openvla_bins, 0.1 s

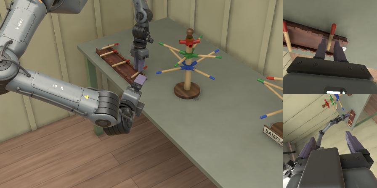R -15 -9 1268, 25 -43 87, -32 81 49, 94. L -14 -139 2050, -5 84 54, 62 45 -64, 27. Base. Camera 1156, -3 -80 -59

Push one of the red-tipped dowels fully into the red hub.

128 128 128 128 128 128 255 127 133 131 128 129 129 72 128 128 128
